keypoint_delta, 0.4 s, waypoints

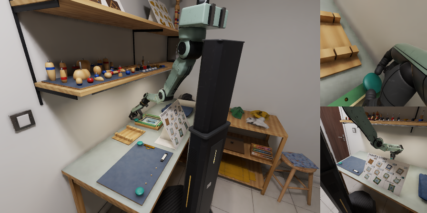R -222 689 1327, 3 100 -5, -99 2 -10, 24, tips 22 27 129, 22 85 131, 8 54 76, -13 52 68. Base. Camera 741, 1 38 93, 100 -3 0

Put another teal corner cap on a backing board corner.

R499503500485501498516500501t501512496i501488495m500500500r500500500 B500500500
